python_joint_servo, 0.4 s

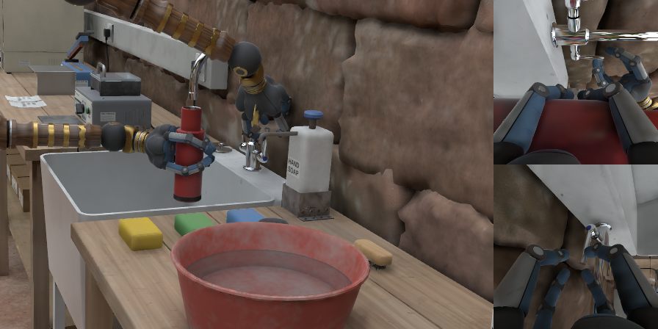R joints -37 85 116 54 130 49 34, 997 70 1003, 55 47 -69, -30 88 36, 41, tips 0 -30 179, 37 -1 181, 0 31 179, -31 0 179. L joints 45 16 -52 78 -80 35 -44, 839 114 918, 76 -64 -6, 49 52 70, 17, tips 0 18 172, 19 1 171, -1 -18 171, -16 0 171. Torso joints 438. Camera 117 -1608 1387, 42 87 -25, 91 -42 7
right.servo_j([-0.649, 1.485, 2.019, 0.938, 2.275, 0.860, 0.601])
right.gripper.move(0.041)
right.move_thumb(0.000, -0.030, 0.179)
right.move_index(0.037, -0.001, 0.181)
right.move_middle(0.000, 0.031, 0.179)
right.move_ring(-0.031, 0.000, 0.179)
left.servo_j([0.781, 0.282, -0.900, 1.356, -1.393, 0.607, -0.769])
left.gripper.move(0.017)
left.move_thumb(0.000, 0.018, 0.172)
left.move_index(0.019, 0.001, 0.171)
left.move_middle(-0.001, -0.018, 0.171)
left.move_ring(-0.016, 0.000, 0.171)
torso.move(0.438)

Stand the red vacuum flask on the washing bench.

right.servo_j([-0.655, 1.475, 2.030, 0.941, 2.312, 0.843, 0.572])
right.gripper.move(0.055)
right.move_thumb(0.000, -0.039, 0.179)
right.move_index(0.026, 0.004, 0.175)
right.move_middle(0.000, 0.040, 0.179)
right.move_ring(-0.040, 0.000, 0.179)
left.servo_j([0.799, 0.270, -0.922, 1.392, -1.459, 0.599, -0.705])
left.gripper.move(0.001)
left.move_thumb(-0.002, 0.006, 0.164)
left.move_index(0.005, -0.011, 0.165)
left.move_middle(0.016, -0.004, 0.163)
left.move_ring(-0.006, 0.013, 0.165)
